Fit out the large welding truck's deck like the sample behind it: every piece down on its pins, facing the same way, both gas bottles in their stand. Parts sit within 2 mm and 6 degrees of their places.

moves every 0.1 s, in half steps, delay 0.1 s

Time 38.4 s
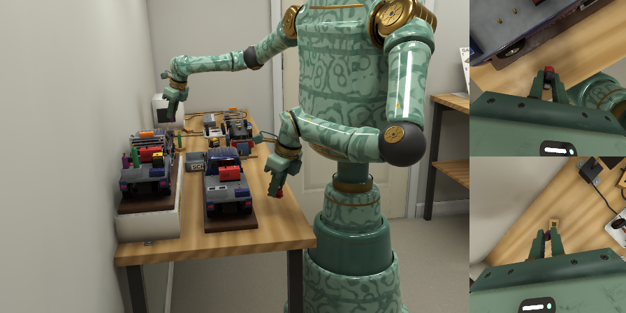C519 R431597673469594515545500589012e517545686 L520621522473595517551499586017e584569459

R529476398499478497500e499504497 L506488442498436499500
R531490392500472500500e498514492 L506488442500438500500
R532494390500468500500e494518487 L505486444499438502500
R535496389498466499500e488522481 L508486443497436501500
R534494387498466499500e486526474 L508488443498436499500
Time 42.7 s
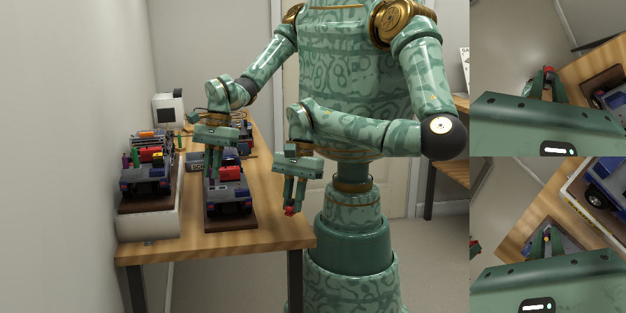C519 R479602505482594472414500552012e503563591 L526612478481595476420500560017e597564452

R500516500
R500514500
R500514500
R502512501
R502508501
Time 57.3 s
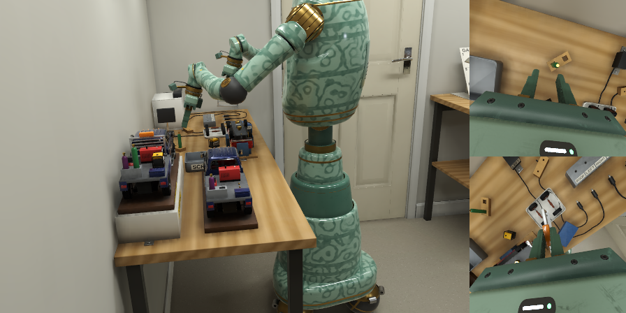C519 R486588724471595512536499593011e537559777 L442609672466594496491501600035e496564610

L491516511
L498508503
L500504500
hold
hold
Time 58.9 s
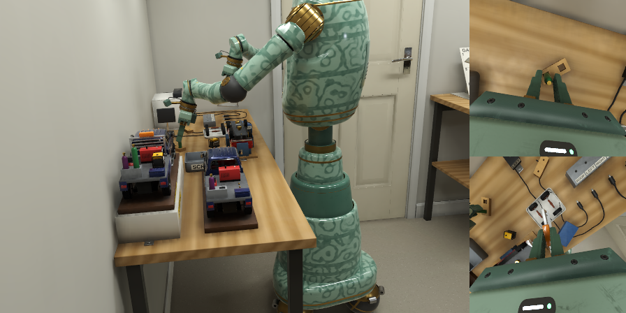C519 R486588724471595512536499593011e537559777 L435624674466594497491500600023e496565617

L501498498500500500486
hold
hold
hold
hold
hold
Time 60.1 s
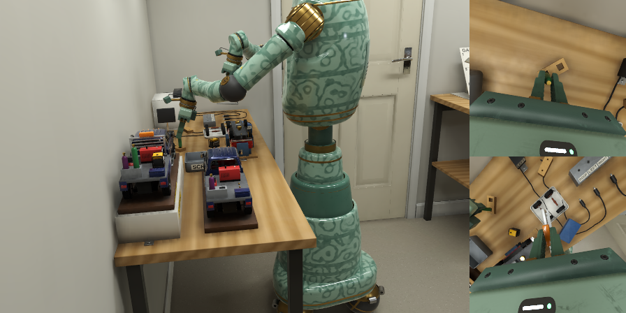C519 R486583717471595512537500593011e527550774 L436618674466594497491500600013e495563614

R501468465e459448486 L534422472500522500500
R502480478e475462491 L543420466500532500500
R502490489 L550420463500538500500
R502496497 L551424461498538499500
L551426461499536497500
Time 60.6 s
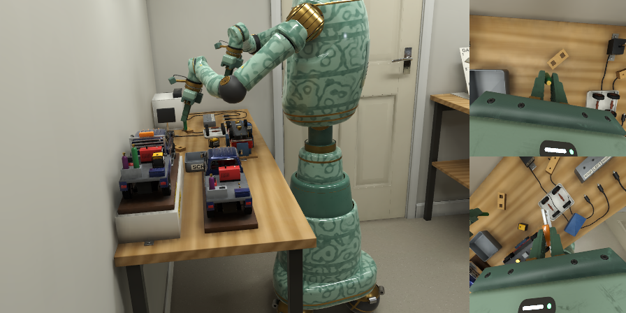C519 R487577711471595512537500593011e521541772 L446597666465593507517499599013e495560595

L548432462499532497500
L538448470499522497500
L524466480
L513484491500502500500
L504494498
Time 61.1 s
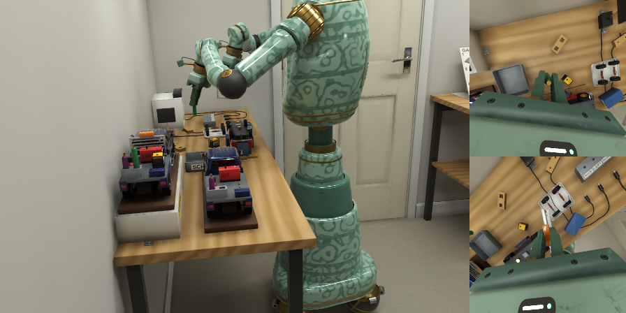C519 R487577711471595511537500593011e521541772 L456583658467594513536499593013e495554585

hold
hold
hold
B500503502
B499508505
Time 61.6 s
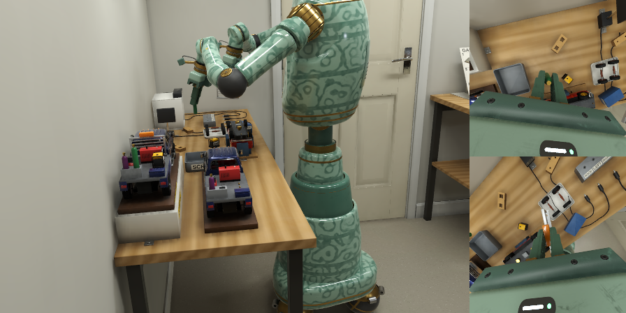C519 R487577710471595511536500593011e521541772 L456583658467594513536500593013e495554584

B499515509
B499521512
B498527516
B497532519
B497536522
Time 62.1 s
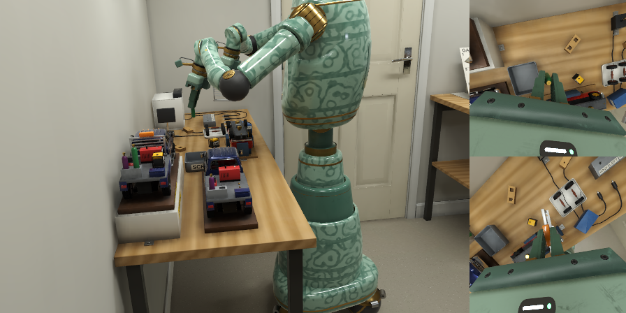C519 R483577694471595510532500595011e514541756 L455583639467594511531500595013e498554568

B496541524
L501500498 B496545527
B496549529
B495551531
B494554532
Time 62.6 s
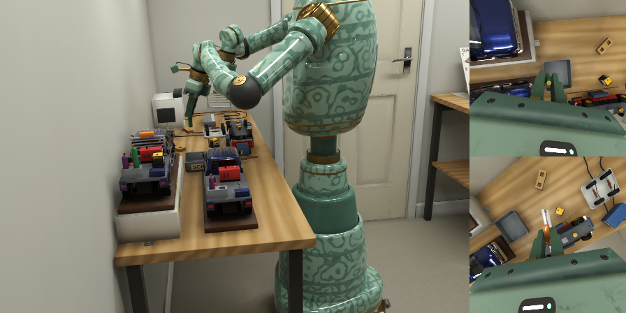C519 R478577659470595507522500598011e503541725 L456583602466594508521499598013e507554535

B495555533
B495556533
B495556534
B494556534
B494555533
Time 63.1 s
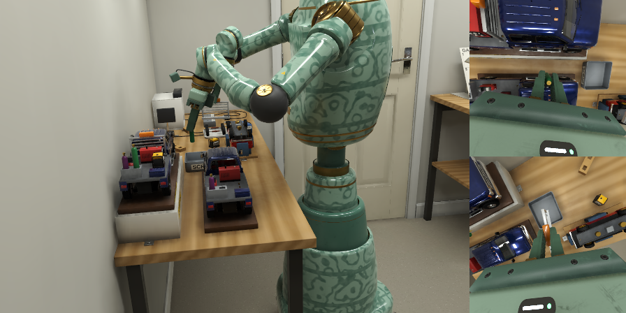C519 R478577616469595503509500600011e494541684 L463583556465594504509499600013e521554497

B495553531
B496551530
B496547528
B496544526
B496540524
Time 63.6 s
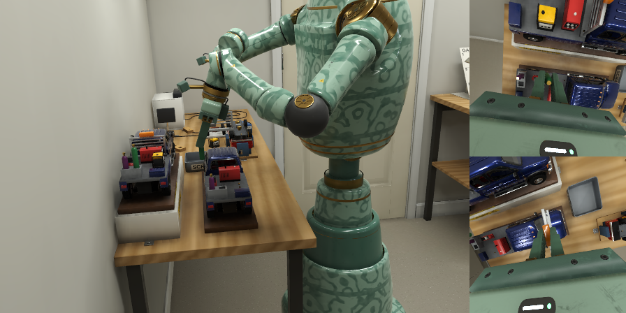C519 R482577578469595500498500600011e490541648 L474583517465594500498499600013e538554465

B497535521
B498529518
B498524515
B498518511
B499513507
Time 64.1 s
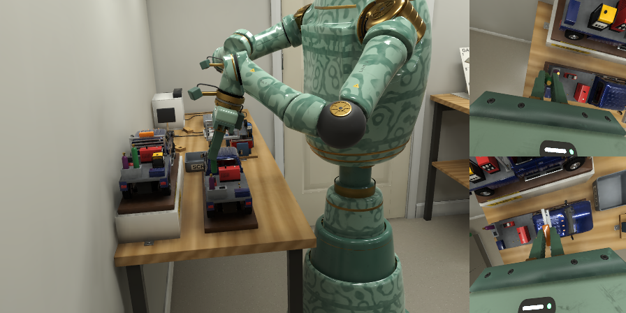C519 R486577557469595498492500600011e490541627 L482583496465594498491499600013e550554448

B500507504
hold
hold
hold
hold
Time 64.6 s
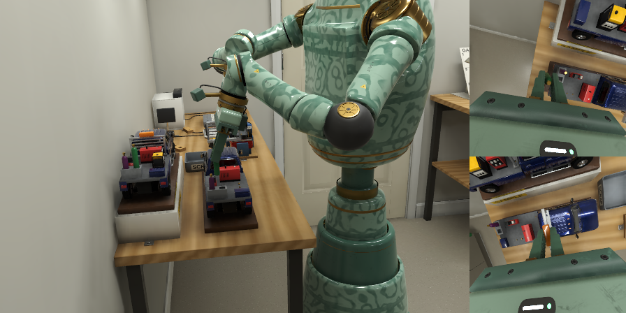C519 R487577555469595497491500600011e490541625 L483583494465594497491500600013e551554446

hold
hold
hold
R502484501
R502470497
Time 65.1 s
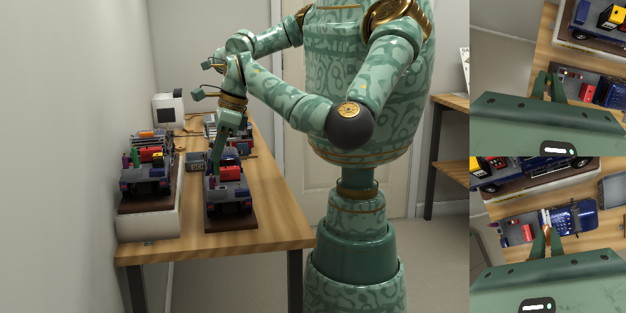C519 R487576555469595497491500600011e490540625 L483583494465594497491499600013e551554446

R505466484
R510474469
R513506454
R513542449
R510566461e522566465
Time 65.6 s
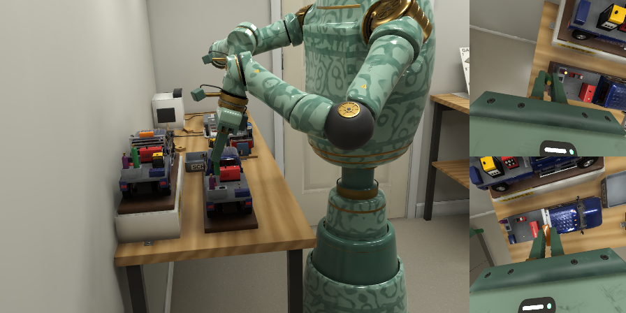C519 R489575546469595498491500600011e488538616 L483583494465594497491499600013e551554446

R507572478e530576483
R504560493e528562497
R503540499
R500524500
R500512500
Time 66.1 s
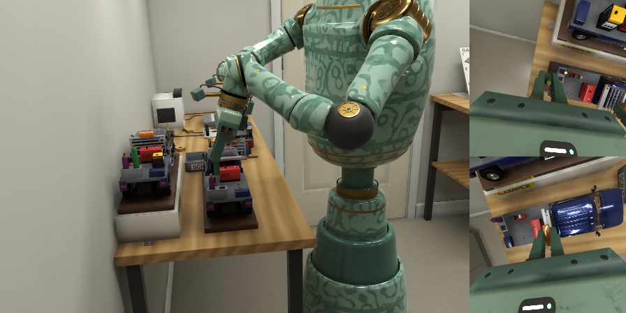C519 R490589543469595498491500600011e494551614 L483583494465594497491499600013e551554446

hold
R502500501
hold
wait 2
R497506501
R492516502
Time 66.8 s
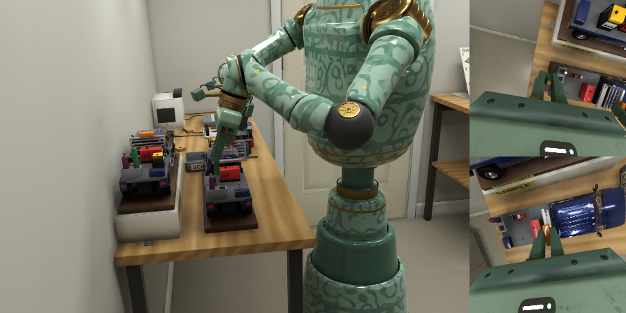C519 R490590543469595497491500600011e495552614 L483583494465594497491499600013e551554446

R486526500
R481532500500502500500
R486530500
R493522500
R497516501
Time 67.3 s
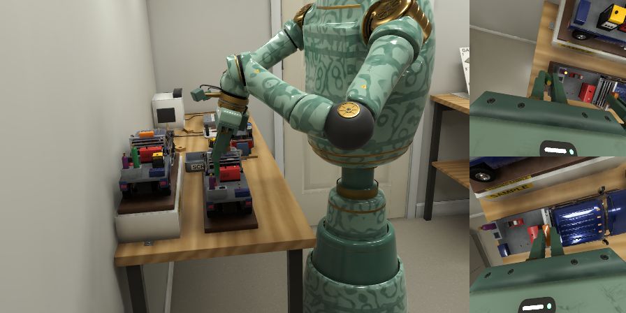C519 R486597543469595498492500600011e498557615 L483583494465594497491499600013e551554446

R500514500
R500512500e511514502
R502508501
R502502501
hold
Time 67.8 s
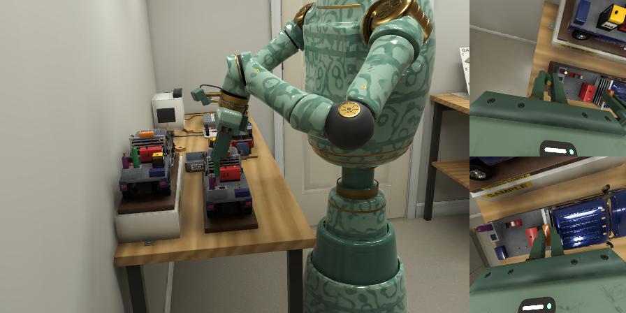C519 R486600543469595498492500600011e500560615 L483583494465594497491499600013e551554446

hold
R500498500500500500509
R500496500
R500494500
R502492501
R502492501
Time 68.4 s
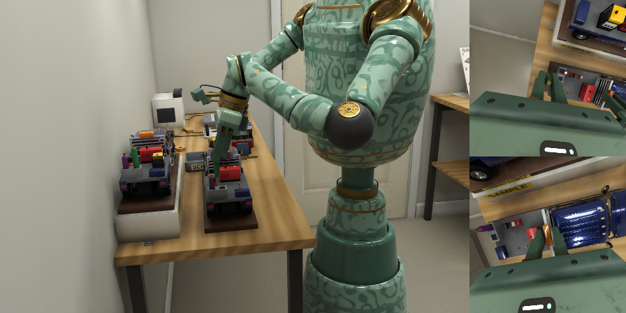C519 R486599543469595498492500600020e499559615 L483583494465594497491499600013e551554446

R502492501 L501498503
R504484500 L504498509
R508472505 L508496521
R509466527500502500500 L515496540
R505470555500506500500 L521498556
